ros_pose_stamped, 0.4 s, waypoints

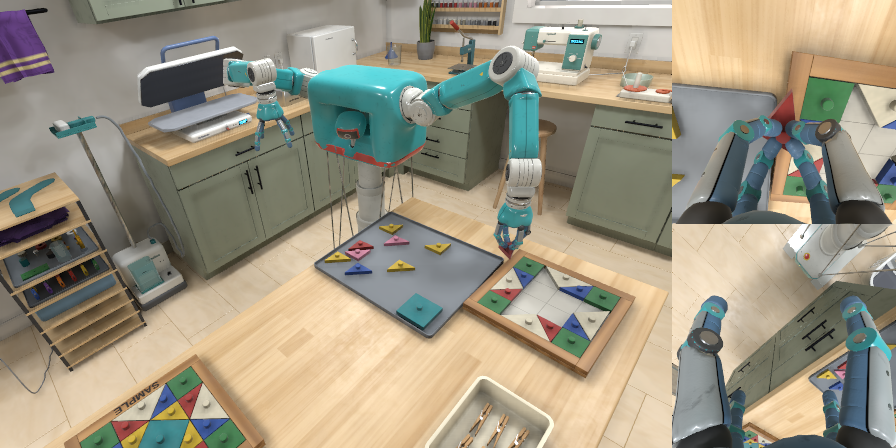R 417 -40 297, 0 0 -100, 0 100 0, 126, tips 0 -73 123, 72 0 123, 0 72 123, -72 0 123. L 232 687 85, 0 0 -100, -75 66 0, 10, tips 0 12 122, 12 0 122, 0 -12 122, -11 0 122. Base. Camera 1126 976 766, -56 -61 -56, -69 72 -10
right_pose: {position: {x: 0.4171, y: -0.0399, z: 0.2969}, orientation: {x: -0.001, y: -1.000, z: 0.000, w: 0.001}}
right_gripper: {position: 0.1261}
right_thumb: {thumb_x: 0.0000, thumb_y: -0.0726, thumb_z: 0.1232}
right_index: {index_x: 0.0724, index_y: 0.0000, index_z: 0.1233}
right_middle: {middle_x: 0.0000, middle_y: 0.0724, middle_z: 0.1233}
right_ring: {ring_x: -0.0724, ring_y: 0.0000, ring_z: 0.1233}
left_pose: {position: {x: 0.2316, y: 0.6870, z: 0.0850}, orientation: {x: -0.414, y: 0.910, z: 0.002, w: 0.001}}
left_gripper: {position: 0.0104}
left_thumb: {thumb_x: 0.0000, thumb_y: 0.0115, thumb_z: 0.1219}
left_index: {index_x: 0.0121, index_y: 0.0000, index_z: 0.1222}
left_middle: {middle_x: 0.0000, middle_y: -0.0123, middle_z: 0.1222}
left_ring: {ring_x: -0.0113, ring_y: 0.0000, ring_z: 0.1223}
base: {forward: 0.0000, left: 0.0000, turn_left: 0.000}

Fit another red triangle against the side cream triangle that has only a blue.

left_pose: {position: {x: 0.2299, y: 0.7579, z: 0.0794}, orientation: {x: -0.552, y: 0.834, z: 0.003, w: 0.003}}
left_gripper: {position: 0.0000}
left_thumb: {thumb_x: 0.0000, thumb_y: 0.0069, thumb_z: 0.1195}
left_index: {index_x: 0.0036, index_y: 0.0000, index_z: 0.1178}
left_middle: {middle_x: 0.0000, middle_y: -0.0049, middle_z: 0.1188}
left_ring: {ring_x: -0.0026, ring_y: 0.0000, ring_z: 0.1179}
